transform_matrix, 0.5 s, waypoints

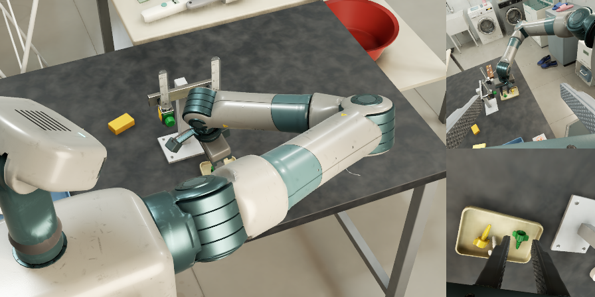R 519 -457 51, 23 -20 -95, 97 3 22, 35. L 467 61 584, -21 -83 -51, -95 31 -11, 128. Camera -565 27 1329, 63 -29 -72, -43 -90 -1
right matrix: 0.015 0.974 0.225 0.519 0.979 0.032 -0.203 -0.457 -0.205 0.224 -0.953 0.051; gripper: 0.035
left matrix: -0.246 -0.946 -0.210 0.467 -0.465 0.306 -0.831 0.061 0.851 -0.107 -0.515 0.584; gripper: 0.128

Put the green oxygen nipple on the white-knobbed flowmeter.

right matrix: 0.023 1.000 0.018 0.527 0.977 -0.019 -0.214 -0.464 -0.213 0.022 -0.977 0.019
left matrix: -0.247 -0.946 -0.210 0.467 -0.464 0.306 -0.831 0.061 0.851 -0.108 -0.514 0.584
